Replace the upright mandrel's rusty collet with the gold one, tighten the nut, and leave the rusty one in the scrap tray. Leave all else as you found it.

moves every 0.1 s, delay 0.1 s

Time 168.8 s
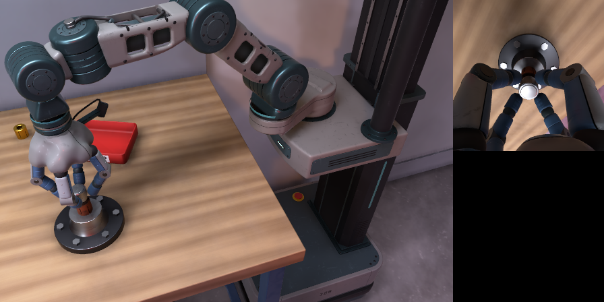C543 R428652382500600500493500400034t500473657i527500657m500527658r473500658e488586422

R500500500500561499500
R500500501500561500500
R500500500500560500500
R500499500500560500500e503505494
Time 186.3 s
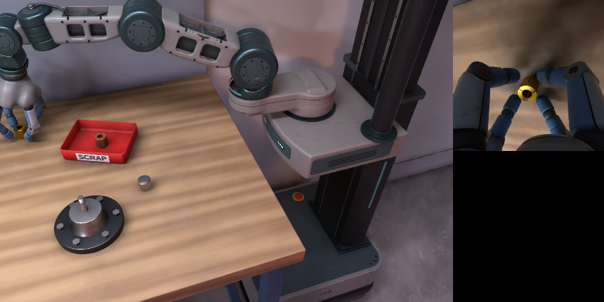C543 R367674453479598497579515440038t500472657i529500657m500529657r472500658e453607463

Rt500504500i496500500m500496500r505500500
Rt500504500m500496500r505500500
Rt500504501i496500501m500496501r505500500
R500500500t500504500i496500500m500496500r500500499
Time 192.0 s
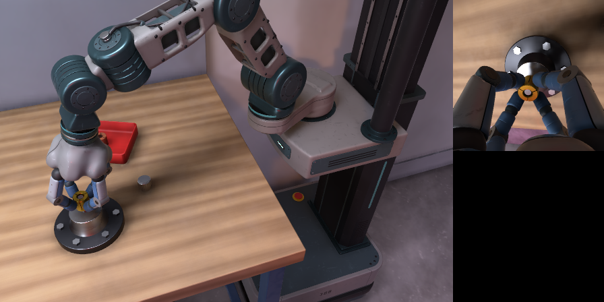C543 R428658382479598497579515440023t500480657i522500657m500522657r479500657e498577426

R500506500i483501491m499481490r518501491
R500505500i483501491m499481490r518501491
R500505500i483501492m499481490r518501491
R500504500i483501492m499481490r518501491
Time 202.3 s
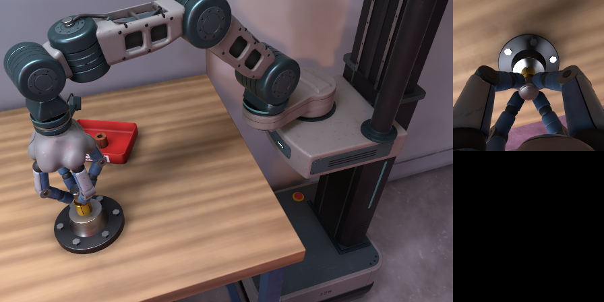C543 R428652382500600500552500414023t500479656i521500656m500521657r480500657e486585425

R500500500500561500500i484497492r517497492
R500500500500561500500i484497492r517497491
R500500500500561500500i484497492r517497491
R500500500500561500500i484497492r517497491
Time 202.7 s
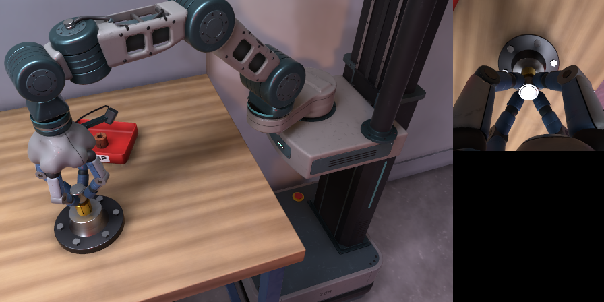C543 R428652382500600500465500406023t500479656i521500656m500521657r479500657e488585423

R500500500500561500500i484497492r517497491
R500500500500561500500i484497492r517497491e504504494
R500500500500561500500i484497492r517497491
R500500500500561500500i484497492r517497491
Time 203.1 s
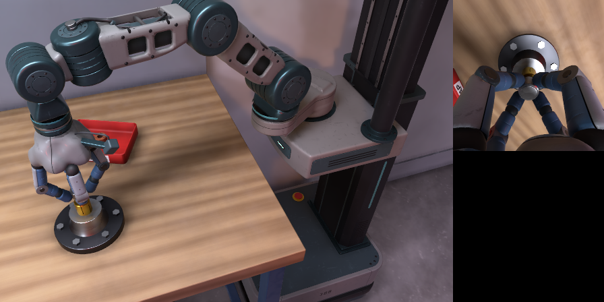C543 R428652382500600500405500469023t500479656i521500656m500521657r479500657e489587421

R500500500499561500500i484497492r517497491
R500500500499561500500i484497492r517497491
R500500500500561500500i484497492r517497491
R500500500500560500500i484497492r517497491
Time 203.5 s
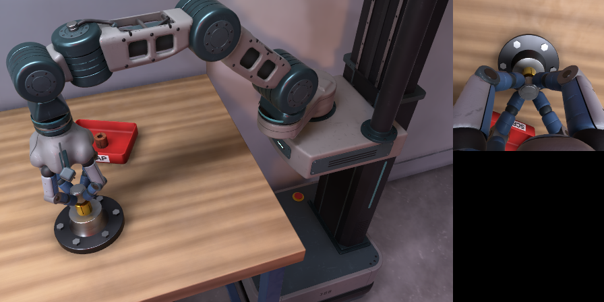C543 R428652382500600500416500555023t500479656i521500656m500521657r479500657e490588419

R500500500500560500500i484497492r517497491
R500500500500561500500i484496492r517496491
R500500500500561500500i484496492r517496491
R500500500500561500500i484496492r517496491
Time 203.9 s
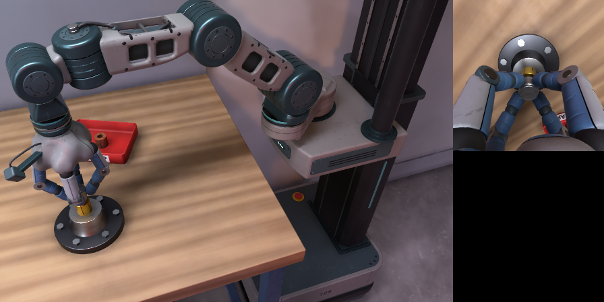C543 R428652382500600500490500599023t500479656i521500656m500521657r479500657e490590418

R500500500500555500500t500510495i484496492m500484492r517496491
R500500500500534501500i484496492r517496491
Ri484496492r517496491
Ri484496492r517496491
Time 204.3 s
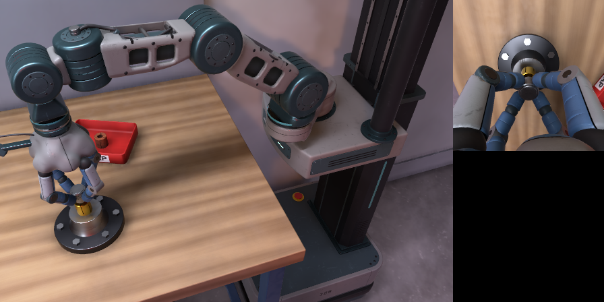C543 R428652382500600500551500586023t500479656i521500656m500521657r480500657e491592417

R500500500500500500500i484496492r517496491
Ri484496492r517496491
Ri484496492r517496491
Rt500507497i488497495m500488495r512497495
R500500500500498500500t500502500i497499499m500497499r504499499
R500500500500495500500t500499500i501500500m500501500r499500500
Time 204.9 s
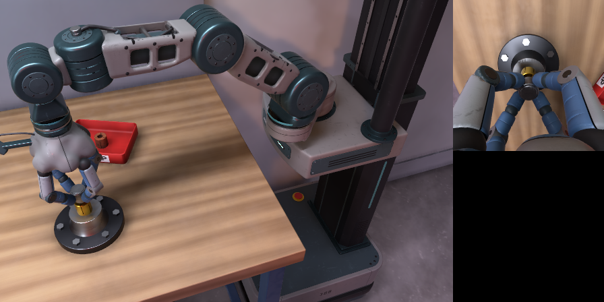C543 R428652382500600500551500586023t500479656i522500657m500521657r479500657e491592417

R500501500500486500500t500497500i503500500m500503500r497500500
R499501500500475500500
R499500500500459500500
R500499501500446500500e499496502
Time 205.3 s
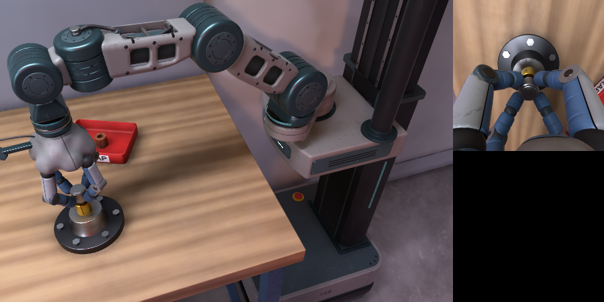C543 R428653382500600501525500597029t500476657i524500657m500524657r476500657e490591417

R500499501499440500500m500502500r499500500
R500500500500439500500r498500500
R500500500500439500500t500499500i501500500
R500500500500439499500t500498500
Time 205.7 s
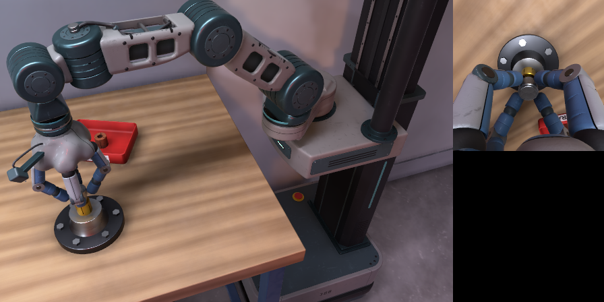C543 R428653382500600500442500582031t500476657i525500657m500526657r475500657e490589419

R500499500500439500500t500498501i502500501m500501500r499500500
R500500501500440500500r499500500
R501500500500439500500
R500499500500439500500e498499502
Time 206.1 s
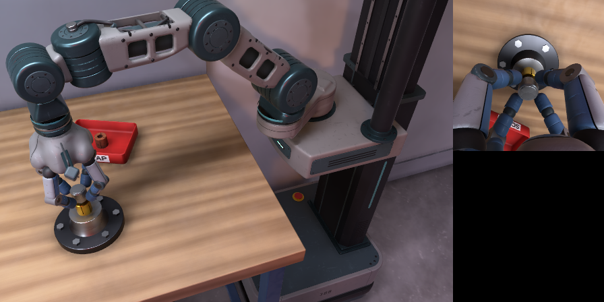C543 R428652382500600500400500506034t500473658i526500657m500527658r474500657e489587421

R499500500500439500500
R500500500500439500500
R500500501500440500500
R500500501500440500500
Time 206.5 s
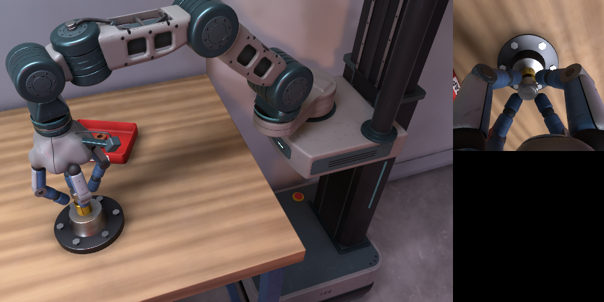C543 R428652382500600500433500426034t500473658i527500658m500527658r473500657e488586423

R500499499501439500500
R500500500501439500500
R500500500500439500500
R500500500500439500500
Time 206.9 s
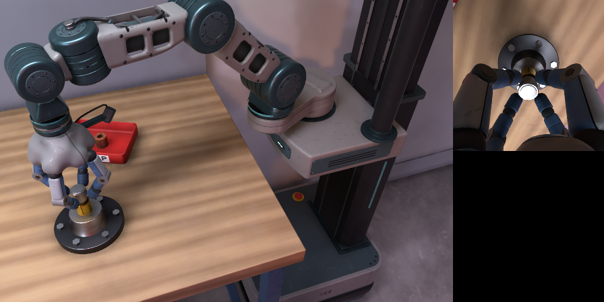C543 R428652382500600500516500401035t500473658i527500658m500527658r473500657e486585425

R500500500500439500500
R500500500500439500500
R500499500500439500500
R500499500500445500500e498500502
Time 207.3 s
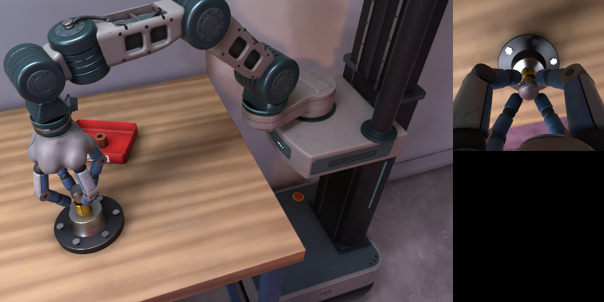C543 R428652382500600500587500451035t500473658i527500658m500527658r473500657e484585427

R500500500500467500500
R500500500500488500500
hold
hold
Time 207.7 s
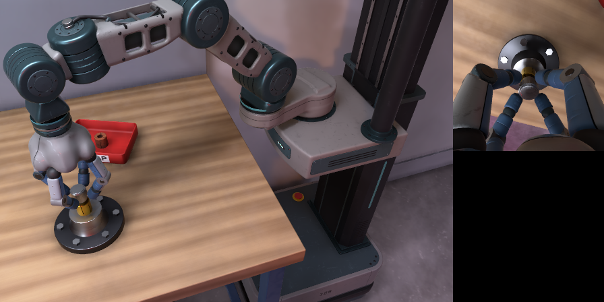C543 R428652382500600500600500490035t500473658i527500658m500527658r473500657e484585427

R500500500500502500500t500505500i495500500m500495500r505500500
R500500500500503500500
R500500500500503500500t500506500i494500500m500495500r505500500
R500500500500503500500t500506500i494500500m500495500r505500500
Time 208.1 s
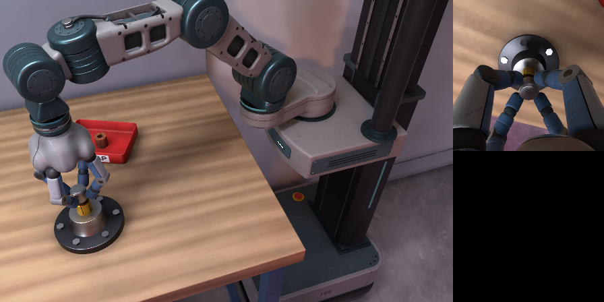C543 R428652382500600500599500488027t500478658i523500658m500523658r477500657e484585427

R501500500500504500500t500502499i497500499m500498499r502500499
R501500500500507500500t500506496i490500495m500490495r509500495
R500501500500517500500t500511494i483500491m500483491r516500492
R500500500500529500500t500514493i480500489m500480490r520500490
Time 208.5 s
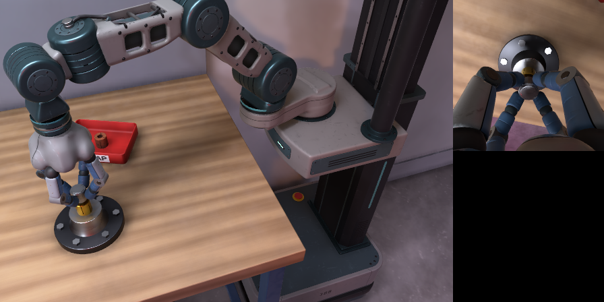C543 R428652382500600500598500479024t500479657i521500658m500522657r478500657e485585427

R500499500500543500500
R500499500500554500500
R500499500500559500500t500512494
R500500500500560500500
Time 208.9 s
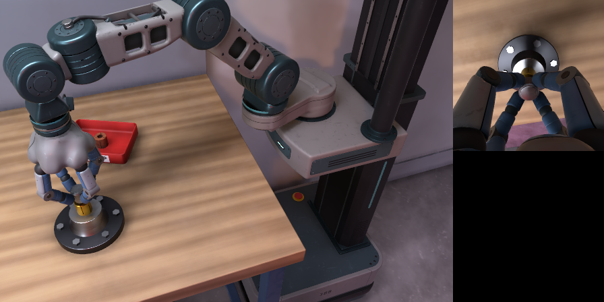C543 R428652382500600500563500423023t500480657i521500657m500521657r479500657e486585425

R500500500500559500500
R500499500500559500500
R500499499500560500500
R500499499500560500500
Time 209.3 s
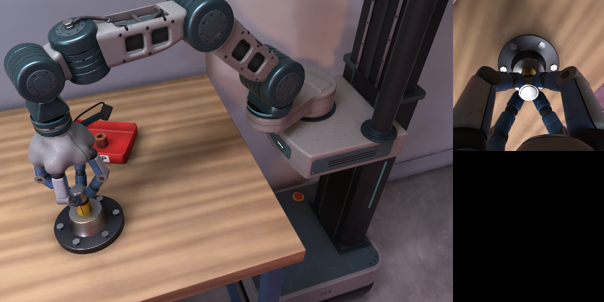C543 R428653382500600500481500402023t500480657i521500657m500521657r479500657e487586424

R500499500500559500500e505504492
R500499500500559500500
R500499500500560500500
R500500500500560500500
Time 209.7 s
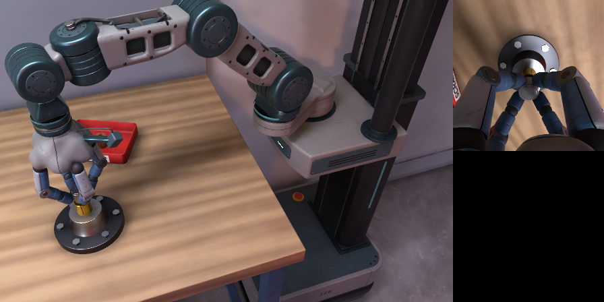C543 R428653382500600500413500451023t500480657i521500657m500521657r479500657e489587421

R500500500500560500500
R500499500500559500500
R500499500500559500500
R500499500500560500500
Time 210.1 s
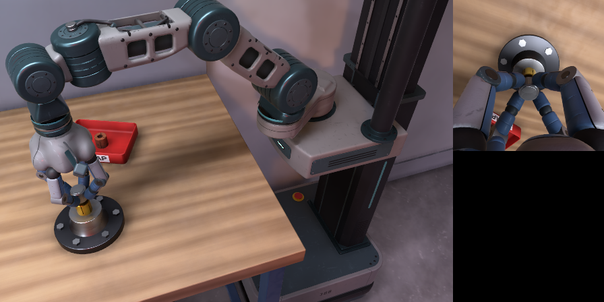C543 R428653382500600500407500536023t500480657i521500657m500521657r479500657e489588420

R500500500500560500500e502506495
R500500500500560500500
R500499500500560500500
R500499500500559500500
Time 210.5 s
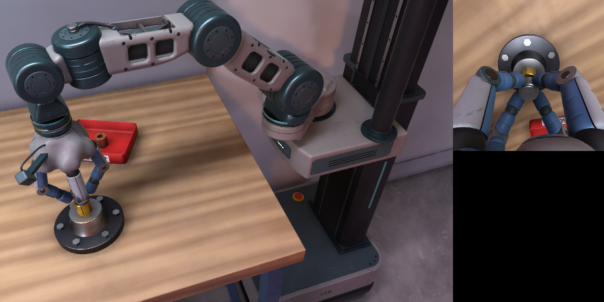C543 R428653382500600500468500595023t500480657i521500657m500521657r479500657e490590418

R500500500500559500500e503507496
R500499500500556500500
R500499500500536500500
hold
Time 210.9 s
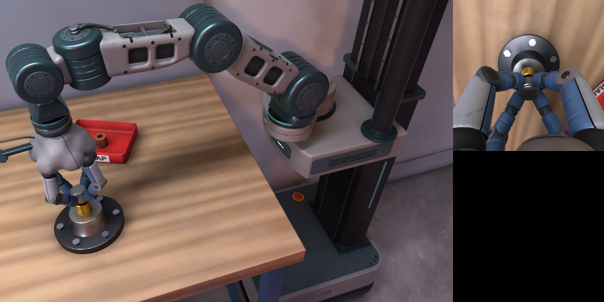C543 R428653382500600500547500588023t500480657i521500657m500521657r479500657e491592417

Rt500510495i483500491m500484492r516500492
Rt500508497i486500494m500487494r513500494
Rt500506497i490500495m500490495r510500495
R500499500500499500500t500502499i496500498m500496498r503500498
R500500500500495500500t500499500i501500500m500501500r499500500
